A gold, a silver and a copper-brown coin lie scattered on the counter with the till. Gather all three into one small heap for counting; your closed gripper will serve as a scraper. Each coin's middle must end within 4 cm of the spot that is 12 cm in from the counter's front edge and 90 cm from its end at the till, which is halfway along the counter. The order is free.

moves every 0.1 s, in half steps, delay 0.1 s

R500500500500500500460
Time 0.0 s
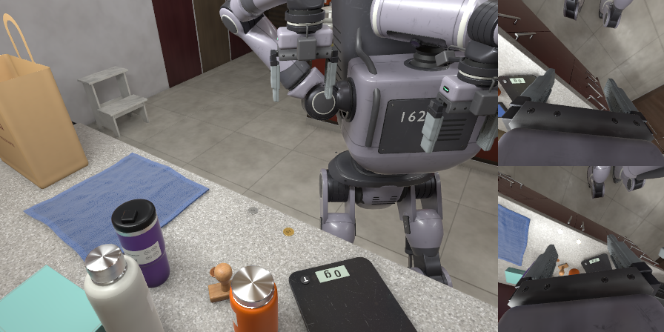C535 R526567407500600500600500499094e495537468 L593586382500600500600500499094e664544396

R496506499500506500460e493506496
R490514499502516501460e484514491
R480530498504532499500e479518494
R468550495506548500460e485516502
R460570495508562502460e489514509
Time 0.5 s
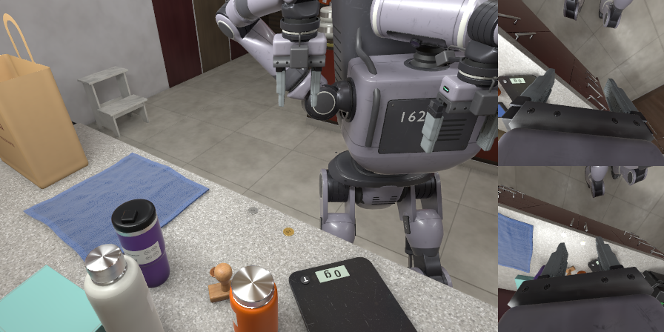C535 R523572407501600502599500483039e493540467 L593586382500600500600500499094e664544396

R456582494509568505476e493512510
R452590493509570505500e494508507
R452594493509568505500e495504503
R452598494509568507500e483516493
R452598494508566509500e475524485
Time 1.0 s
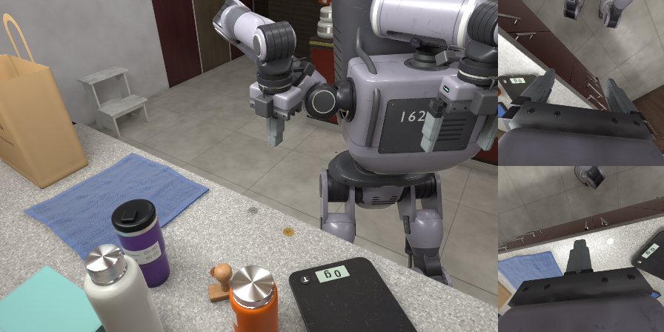C535 R510594405501599511571507430000e490542469 L593586382499600500600501499094e664544396

R454602493508568509500e483516479
R458600494509568511500e494500471
R464594496509564511500e500494465
R470588496507560510500e499494460
R478570496505548510500
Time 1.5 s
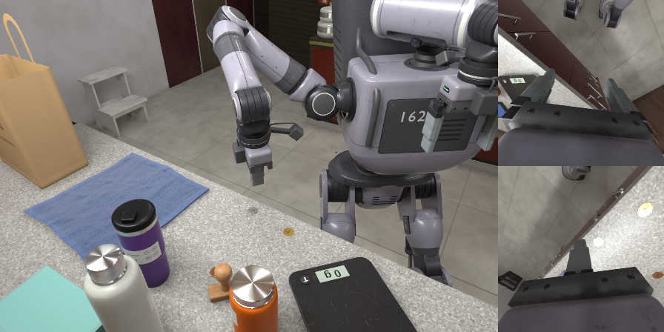C535 R499620404501598519518518403000e487545462 L593586382499600500600500499094e664544396

R488546499502532507500
R496524499501518504500
hold
R500502500
hold
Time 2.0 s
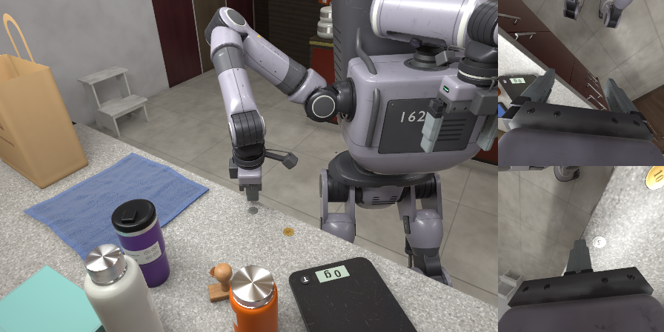C535 R497629403501598521496521402000e486545456 L593586382500600500600500499094e664544396

hold
R499500498
R498504493
R496506491
R498508493
R499510498
R500510500
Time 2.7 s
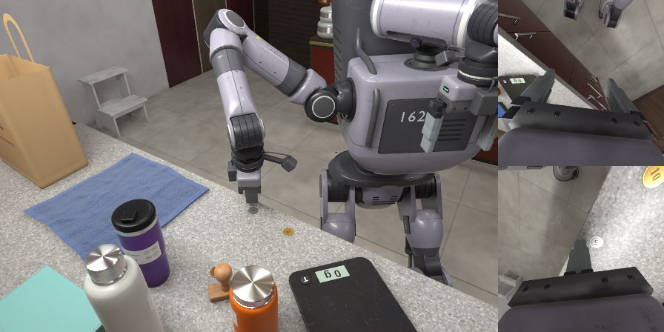C535 R496630402501598521496521402000e486546455 L593586382500600500600500499094e664544396

R500510500
R500512500
R500512500
R500500500
hold
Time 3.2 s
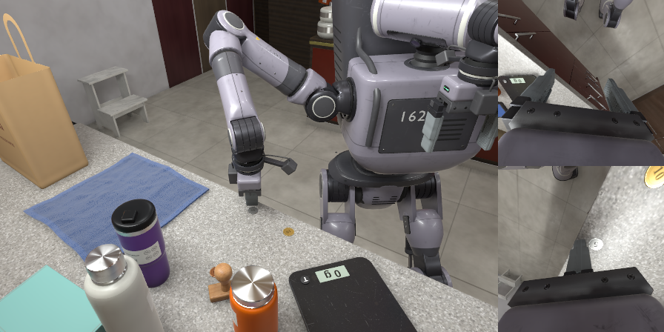C535 R496632402500598521496520402000e485546454 L593586383499600500600501499094e664544396

hold
hold
hold
hold
R500502492
R499504481
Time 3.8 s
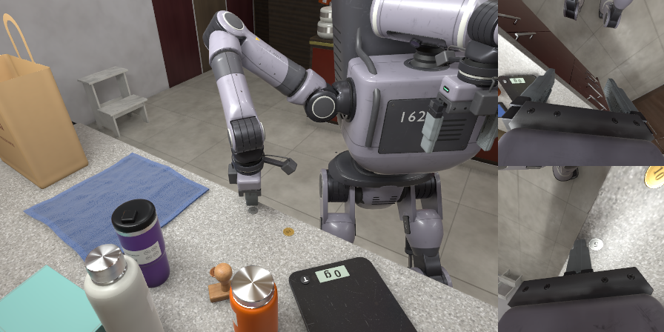C535 R496632402501598521496521402000e485546454 L593586382500600500600500499094e664544396

R498504462
R498504443
R495504430
R494504419e506510429
R495504424e512506431
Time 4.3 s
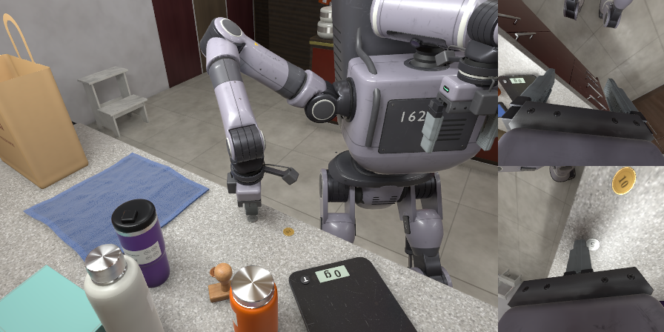C535 R496632392501598521496521402000e484549445 L593586383500600500600500499094e664544396

R496504434e513504441
R497504453
R497504468
R498504485
hold
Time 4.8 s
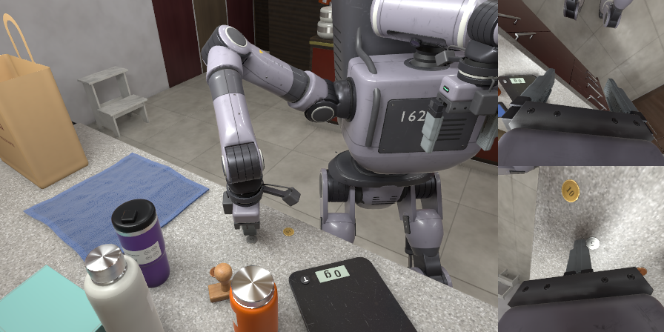C535 R495632378501598522497522402000e487550432 L593586382500600500600500499094e664544396

hold
R502496501498508501500
R505486504495518503500
R519474507492534506500
R535468510490546507500
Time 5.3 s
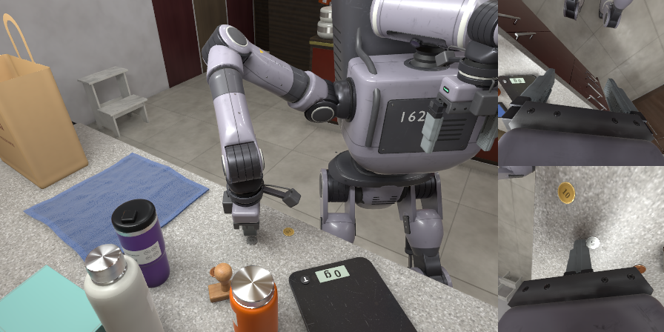C535 R496631377501598520491520402000e487549433 L593586382500600500600500499094e664544396

R552474509489556509500e518470526
R564484508487560509500e513480520
R571494506488562507500e504490514
R571504506486562504500e502496509
R562514508487560502500e495504503
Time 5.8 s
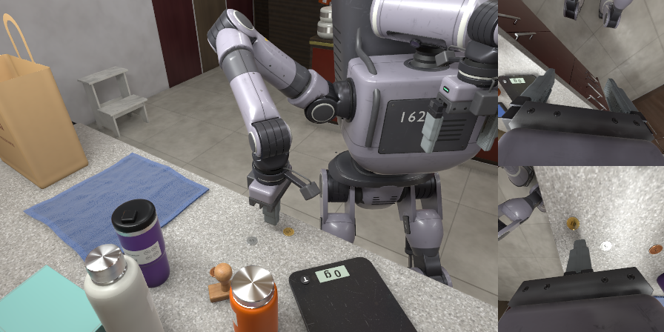C535 R509625379500600509445507417000e490543438 L593586382500600500600500499094e663544396

R552518507489554501500e492508500
R534516504492540500500e497504497
R518514503494526500500
R506506502498514499500
hold
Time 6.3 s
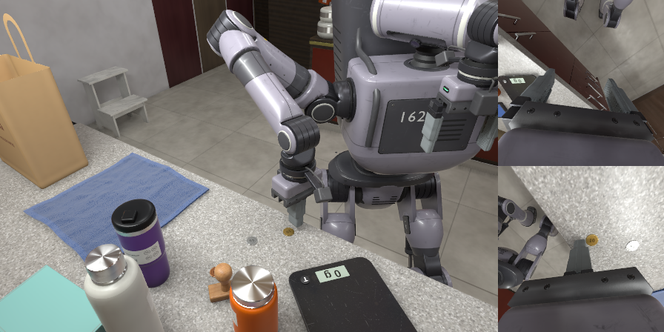C535 R521629380500600500416500446000e490543438 L593586382500600500600500499094e663544396

hold
hold
R500502500
R502508501
R505516504499498502500
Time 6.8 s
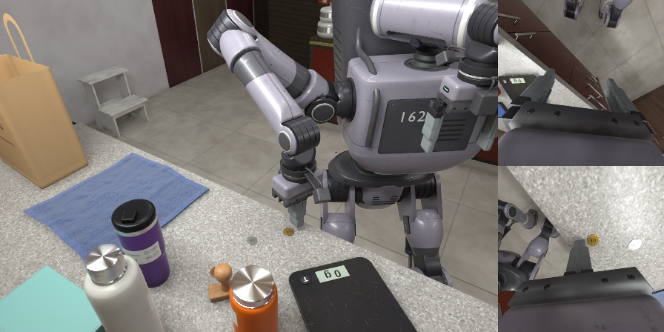C535 R521630380500600500415500448000e490543438 L593586382500600500600500499094e664544396

R505518504
R504514501
R500510500
R500510500
R495508496
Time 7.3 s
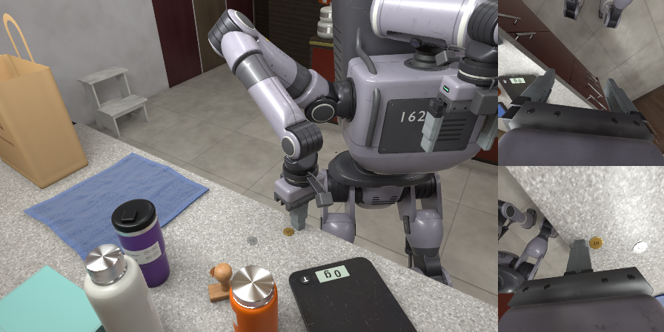C535 R522633381499600500415499447000e491543436 L593586383500600500600500499094e664544396

R488506492
R474504482
R462504474
R451504467
R443504465
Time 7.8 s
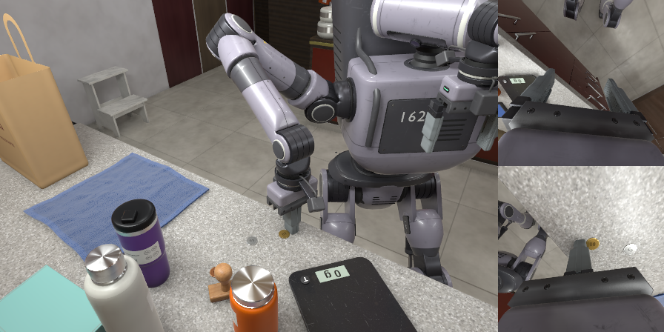C535 R517632378500600500415500447000e489545436 L593586383499600500600501499094e664544396

R445504468
R454504472
R467504478
R479504486
R488504492
